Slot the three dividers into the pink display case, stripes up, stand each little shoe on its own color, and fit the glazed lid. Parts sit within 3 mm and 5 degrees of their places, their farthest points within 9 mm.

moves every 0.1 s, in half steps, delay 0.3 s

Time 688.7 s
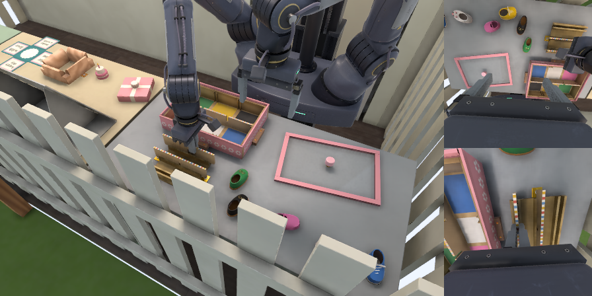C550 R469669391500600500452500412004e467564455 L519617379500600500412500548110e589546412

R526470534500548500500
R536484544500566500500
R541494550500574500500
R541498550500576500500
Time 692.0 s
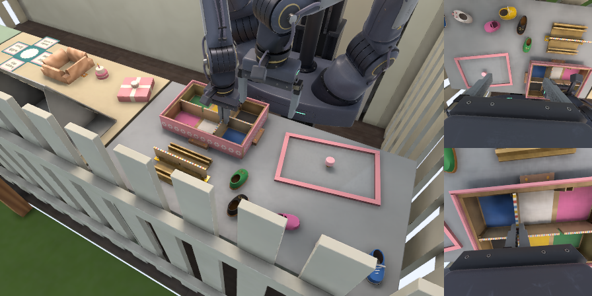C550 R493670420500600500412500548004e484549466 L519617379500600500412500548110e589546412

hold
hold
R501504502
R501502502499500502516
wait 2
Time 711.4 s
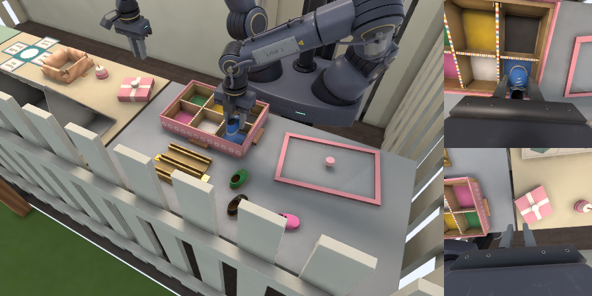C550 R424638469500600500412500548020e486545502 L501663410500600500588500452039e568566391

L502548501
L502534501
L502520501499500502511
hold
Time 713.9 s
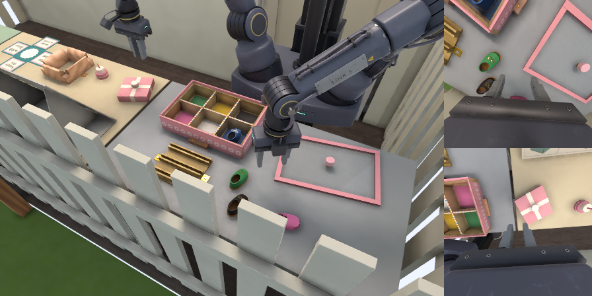C550 R424638469500600500412500548020e486545502 L526660366500600500599500515056e593563385

L564500397498454499500
L565500393500454500500
L564506397500456500500
L559516408498460499500
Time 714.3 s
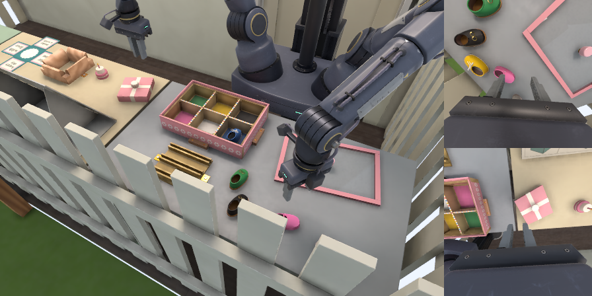C550 R424638469500600500412500548020e486545502 L538660346499600501590500543056e599565381

L546526427498468499500
L528532458500480500500
L510532484500492500500
L502518499
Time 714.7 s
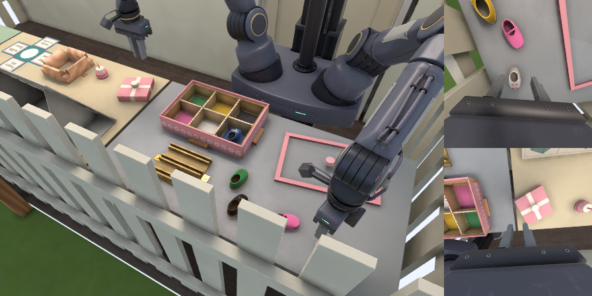C550 R424638469500600500412500548020e486545502 L553662321499600500569500573056e601572375

hold
hold
hold
hold
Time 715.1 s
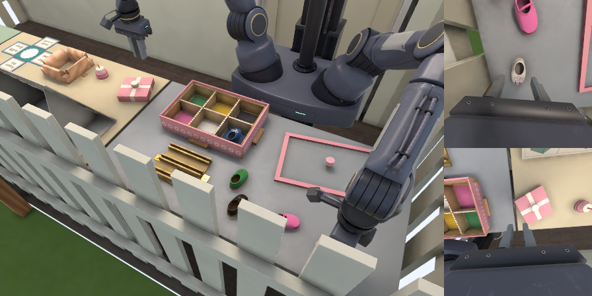C550 R424638469500600500412500548020e486545502 L556668315500600501561500579056e600577372

hold
L499498502
hold
L499500502
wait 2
L501498502
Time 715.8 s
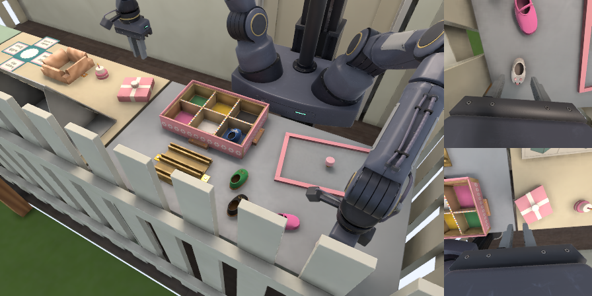C550 R424638469500600500412500548020e486545502 L556668315500600500561500579056e600577372

L501504502
L504514501
L506530502
L504546501
L502548501
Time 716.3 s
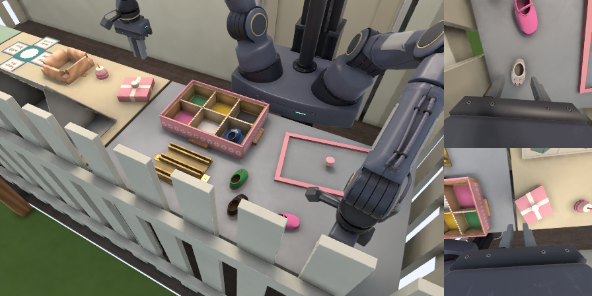C550 R424638469500600500412500548020e486545502 L556669315500600500562500579056e600577372

L502538501
L502520501
hold
L499500502
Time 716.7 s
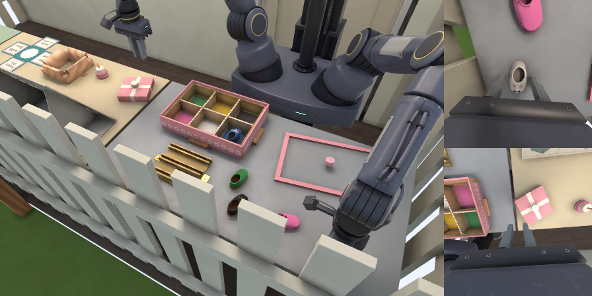C550 R424638469500600500412500548020e486545502 L556678315500600500561500579056e599581370

L499498502498500499480
hold
L502498501500500500500
L502498501
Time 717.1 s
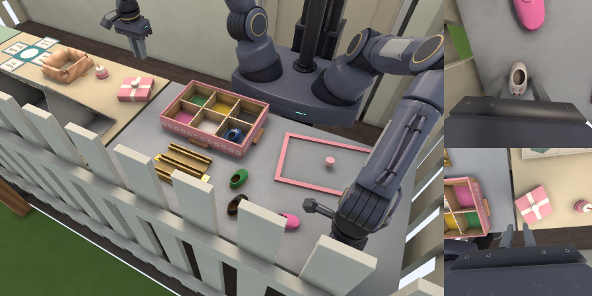C550 R424638469500600500412500548020e486545502 L556680315500600500561500579056e599582369

hold
hold
hold
L501498502500500500496
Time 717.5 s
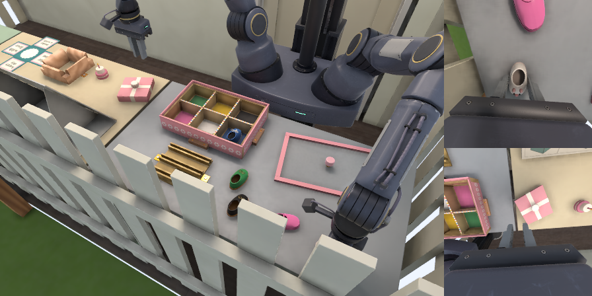C550 R424638469500600500412500548020e486545502 L556680315500600500561500579039e599582369

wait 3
L500484500
L500464500
L499438504
L495422511500496500500
